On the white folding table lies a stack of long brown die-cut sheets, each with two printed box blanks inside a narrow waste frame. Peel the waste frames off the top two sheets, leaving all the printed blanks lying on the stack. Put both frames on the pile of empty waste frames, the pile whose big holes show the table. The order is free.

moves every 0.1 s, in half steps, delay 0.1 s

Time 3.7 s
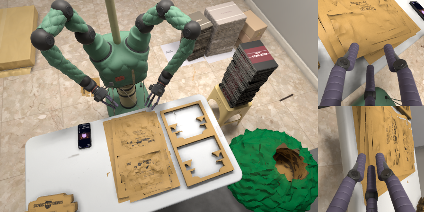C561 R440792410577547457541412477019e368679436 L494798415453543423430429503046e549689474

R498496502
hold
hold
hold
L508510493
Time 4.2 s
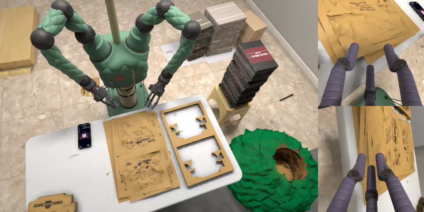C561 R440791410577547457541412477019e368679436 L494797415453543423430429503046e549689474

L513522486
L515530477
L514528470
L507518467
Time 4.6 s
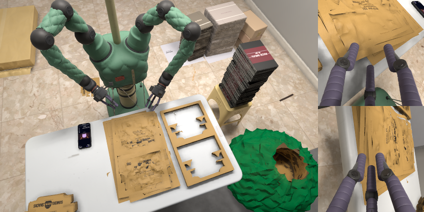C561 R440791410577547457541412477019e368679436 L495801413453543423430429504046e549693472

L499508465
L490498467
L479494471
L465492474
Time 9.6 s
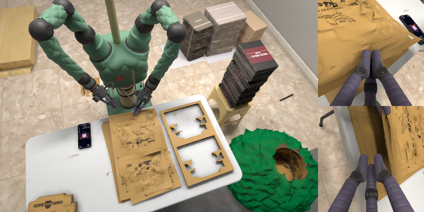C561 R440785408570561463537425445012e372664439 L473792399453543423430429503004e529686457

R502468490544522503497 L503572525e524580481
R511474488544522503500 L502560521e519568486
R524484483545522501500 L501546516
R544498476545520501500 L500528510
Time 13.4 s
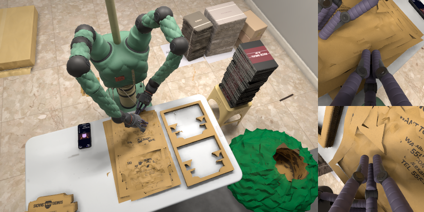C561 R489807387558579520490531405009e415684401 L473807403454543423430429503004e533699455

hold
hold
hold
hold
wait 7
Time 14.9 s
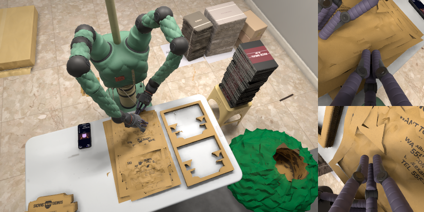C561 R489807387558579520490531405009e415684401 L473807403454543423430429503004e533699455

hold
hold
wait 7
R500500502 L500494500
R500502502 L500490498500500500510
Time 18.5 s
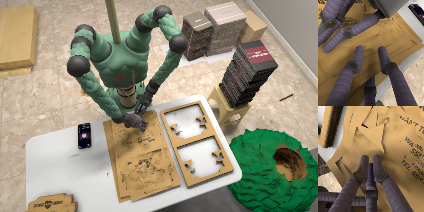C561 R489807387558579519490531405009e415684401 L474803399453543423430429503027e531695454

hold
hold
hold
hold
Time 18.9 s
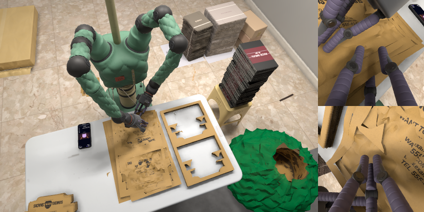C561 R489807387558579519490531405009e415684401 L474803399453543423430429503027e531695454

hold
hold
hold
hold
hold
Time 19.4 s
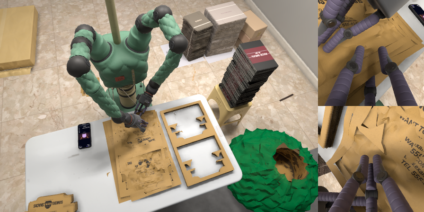C561 R489807387558579519490531405009e415684401 L474803399453543423430429503027e531695454

hold
hold
hold
hold
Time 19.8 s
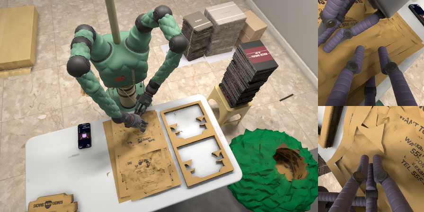C561 R489807387558579519490531405009e415684401 L474803399453543423430429503027e531695454

hold
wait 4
L509498506
R499502504 L522498511
L538498516
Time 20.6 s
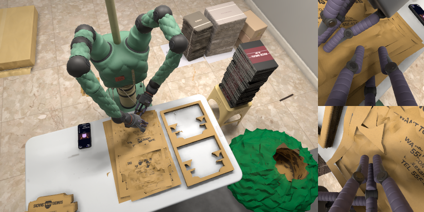C561 R489807387558579519490531405009e415684401 L475803399453543423430429503026e532695455

L547498518
L555498520
L559498521
L561498519
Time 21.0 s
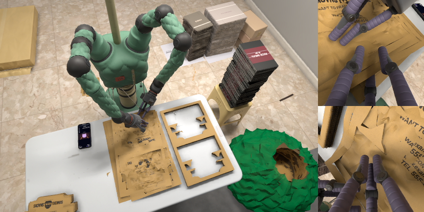C561 R489807387558579519490531405009e415684401 L483803402454543423430429503026e539695460

L563498519
L566498518
L565498520
L566496518
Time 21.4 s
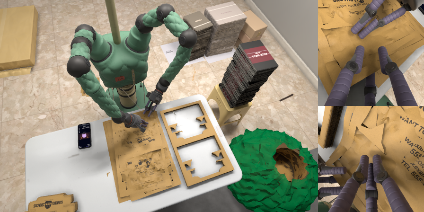C561 R489807387558579519490531405009e415684401 L493804405453543423430429503027e546695466

L564496517
L558494514
L549492510
L532486505
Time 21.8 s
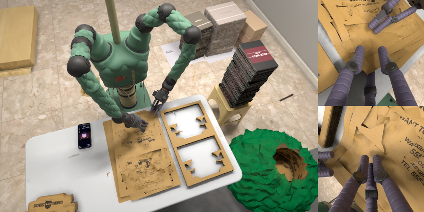C561 R489807387558579519490531405009e415684401 L502803407453543423430429503027e551694471

L518484500
L506484499
hold
hold
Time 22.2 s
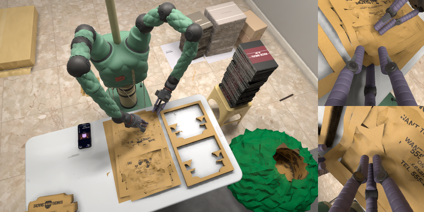C561 R489807387558579519490531405009e415684401 L505801407453543423430429503026e552692472

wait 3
R501490504 L498498502500500500484
R504480509 L498498500500500500474
R516476520 L496496499
R528478530 L494494499
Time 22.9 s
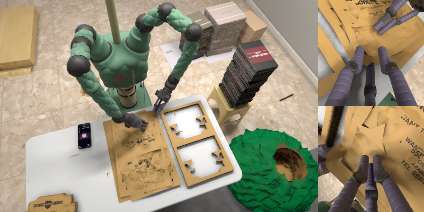C561 R489806387558579519490531405009e416682402 L505801407453543423430429503026e551692472

R532490531 L490494498
R527502526 L491496496
R517514516
R509518508
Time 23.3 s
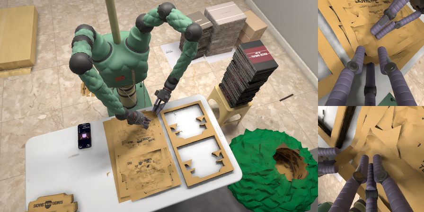C561 R494805392558579520490531405009e420682403 L504801406453543423430429503013e551691471

R501518504
R499514504 L496494499
R497510504 L496488497
L495480493
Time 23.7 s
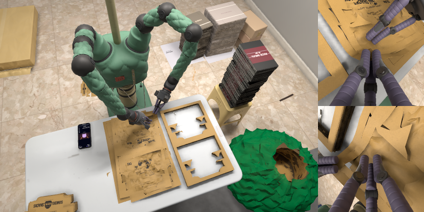C561 R495807392558579519490531405009e420684403 L503801406453543423430429503005e550691471

L496472489
L495466485
L495462485
L495460485
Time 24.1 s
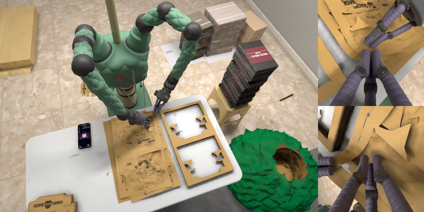C561 R495807392558579519490531405009e420684403 L503797404454543423430429502005e549687471

L495460487
L494458489
L494458491
L496458491
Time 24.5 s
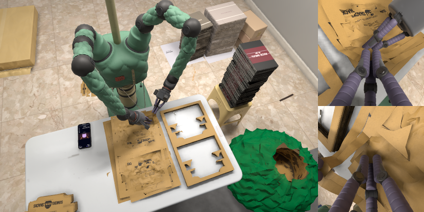C561 R495807392559579520490531405009e420684403 L502792402454543423430429502005e547681471

L493462492
L493468492
L495476495
hold
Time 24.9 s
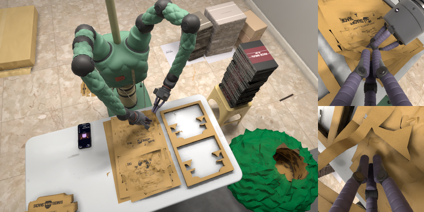C561 R495807392559579519490531405009e420684403 L502786401454543423430429503005e545677472

hold
hold
hold
hold
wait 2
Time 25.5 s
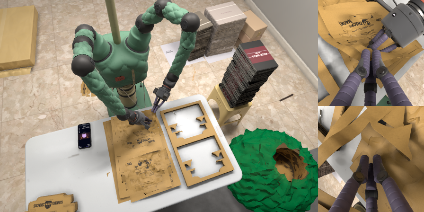C561 R495807392559579519490531405009e420684403 L502785401453543423430429503005e544676472

hold
hold
hold
hold
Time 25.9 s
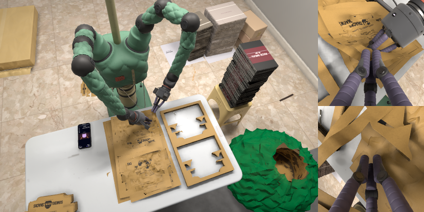C561 R495807392559579519490531405009e420684403 L502785401453543423430429503005e544676472

hold
hold
hold
hold
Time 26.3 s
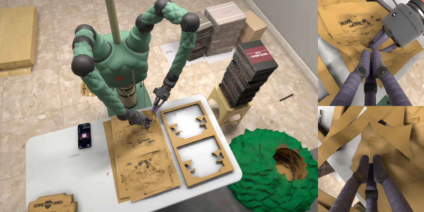C561 R495807392559579519490531405009e420684403 L502785401453543423430429503005e544676472

hold
hold
hold
hold
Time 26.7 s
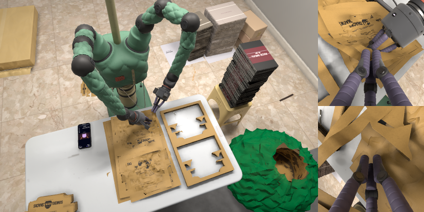C561 R495807392559579519490531405009e420684403 L502785401453543423430429503005e544676472

hold
hold
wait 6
R492492500 L501510506
R483478494 L501524513
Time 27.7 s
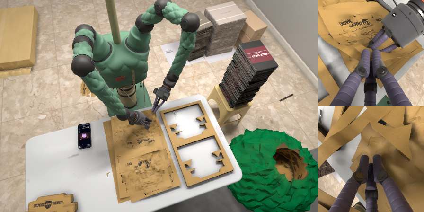C561 R495807392559579520490531405009e420684403 L502786401453543423430429503005e545676472

R466454485 L502538519
R454430478 L504546521498500500500
R442414474498500498500 L505550524
R434412474495498495500 L505552526
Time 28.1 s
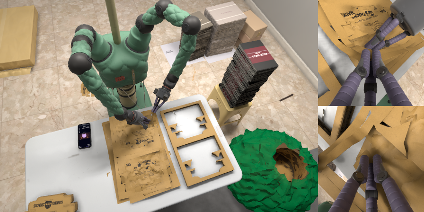C561 R490801390558579519490531405009e414677404 L502791403453543423430429503005e548683472

R428426481488494491500 L505550524
R425442488479490485500 L502544521500500500510
R421456496472486480500 L500524508500500500509
R420464500467484475500 L495506497500500500521
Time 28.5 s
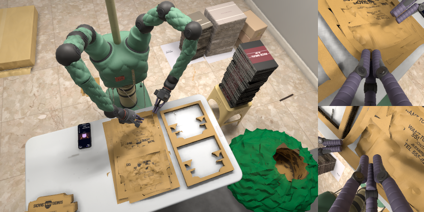C561 R479790386562577516494524403009e403668407 L503799406453542422430429504005e550691472

R418468503465484474500 L488492487
R418470503465484474500 L481490484
R418470503465484474500 L473492484
R418470503463482474500 L462494486
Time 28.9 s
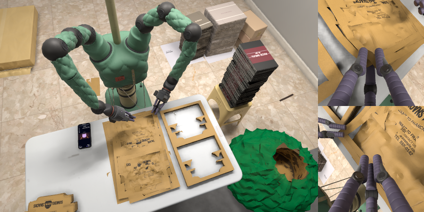C561 R465784386572569507506504400009e389665410 L501799404453542423430429504021e549690470

R419470506463482474500 L451496488
R421474506462482476500 L442498486
R432482512462484484500 L434498484
R443492517460488494500 L430498483
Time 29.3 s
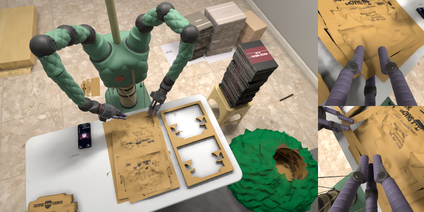C561 R453781387580560501514482403009e378665413 L493799402453542422430429503026e544690465

R456500524458490504500 L428496483
R465508529457492509500e477488514 L430496483
R471512533456494515500e484488509 L428496483
R473512533456494517500 L430496483
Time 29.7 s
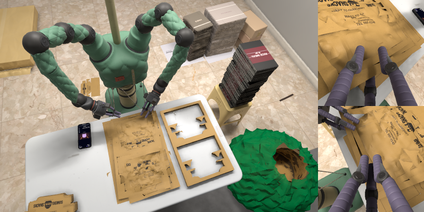C561 R447781390580560492519464409009e373663415 L483799399453542423430429504026e536691459

R473514533456494517500 L434496484
R471514533454494517500 L442496486
R471514533454494517500 L461496490
R473514533453494519500
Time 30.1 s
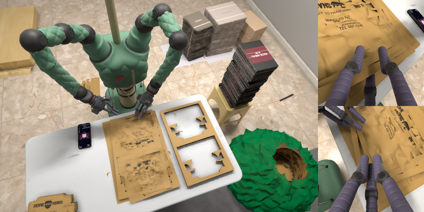C561 R443784395575563480525445420009e371662417 L473799396453543423430429503026e529691454

R473512531455496519500 L492498500
R473514533455496519500
R471512531455496519500
R471514533455494519500
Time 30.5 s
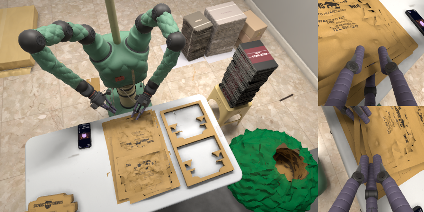C561 R439786400569563466532430436009e368665417 L471799396453542422430429503026e528691453

R471512531455494519500
R473512531456494517500
R478510526462496515500e481542521
R483506521471498510500
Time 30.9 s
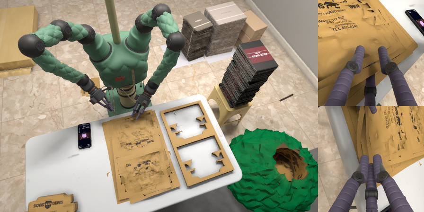C561 R434788404565560453541421455009e365672416 L471799396453542422430429504026e528691453

hold
hold
R499498504
hold
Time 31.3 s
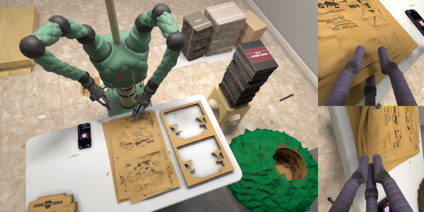C561 R433789406563557448544418463009e364674419 L471799396453542422430429503026e528691453

hold
hold
L496496497
L493496492500500500486
L490496488
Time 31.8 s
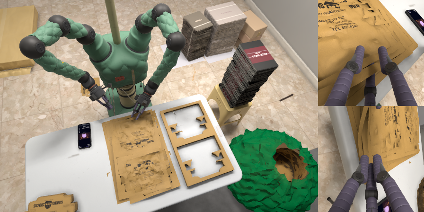C561 R433789406563558448544418463009e364675419 L471799395453542422430429503026e527691453

L490496488500500500474
hold
L495496495
L498494500
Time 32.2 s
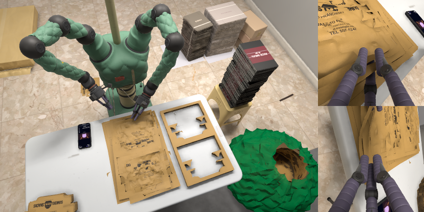C561 R433789406563558448544418463009e364674419 L470799393453543423430429503005e526691452

L500494500
L502492502
L500490500
L496482497502500500500
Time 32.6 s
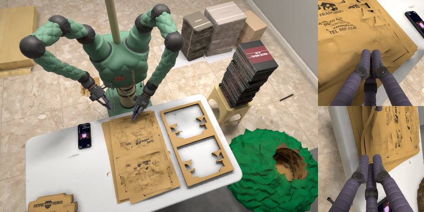C561 R433789406563558448544418463009e364674419 L470798393453543423430429503005e525690452

L493470494504500501500
L488452489506500501500
L483438484506500501500
L480428479508500502500
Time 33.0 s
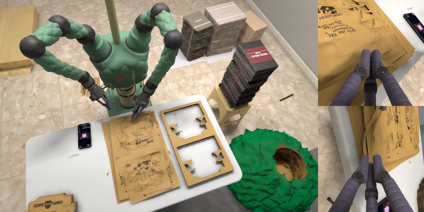C561 R433789406563558448544418463009e364675419 L468794392453544424430429502005e523684453

L476424477508500502500
L478426471508500502500
L477428464508500502500
L478432459510500502500
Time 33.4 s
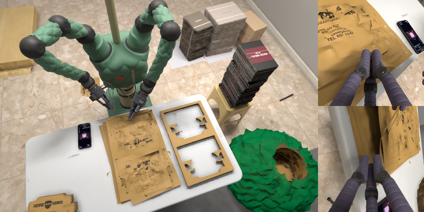C561 R433789406563557448544418463009e364675419 L465782387453547426430428498005e518672455

L478434457509500504500
L482442459
L486452468506500501500
L492468480
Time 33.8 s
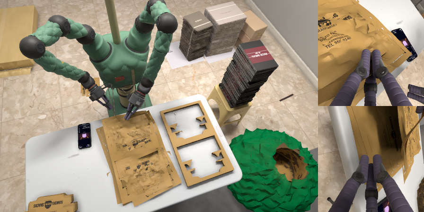C561 R433789406563558448544418463009e364675419 L461773380452550428431427495005e513664457

L496482491502500500500
hold
hold
L502496502
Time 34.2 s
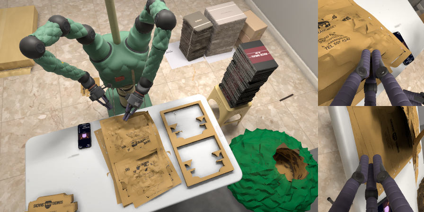C561 R433789406563558448544418463009e364675419 L461771379452551428431427494005e513663457

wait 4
L502496502
hold
hold
R500492500508500500505 L506504511498500500500
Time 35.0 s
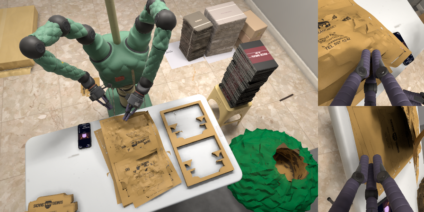C561 R433789406563558448544418463009e364674419 L461771379452551428431427494005e513663457

R500484498517502495503 L512514523
R499474494530504494500e508436528 L519528537494500499500
R499468494541504490505e510424539 L527538548
R498462489547506489500 L531546556492500498500
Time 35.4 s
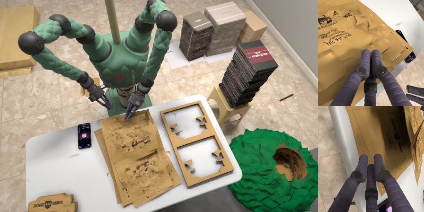C561 R433786405564562455541422452012e365667422 L463775383452550427431428496005e515666457

R496462489550506488503 L531550558492500498500
R498460489550506488500 L528556551492500498500
R496462489551506488503e504450527 L524558540492500498500
R502468482551506490500 L522560531492500498500
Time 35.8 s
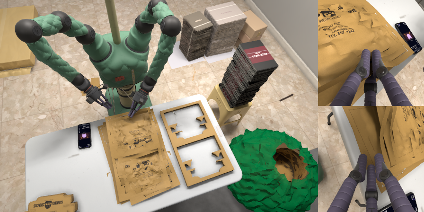C561 R432781403568567470534435432016e365656428 L468784391453547425430428499005e521673457

R505478475551506490500 L519562524492500498500
R513490466551508490500 L518562522492498498500
R519500459551508488500 L518562520494498499500
R524506456551508490500 L515552517494498499500
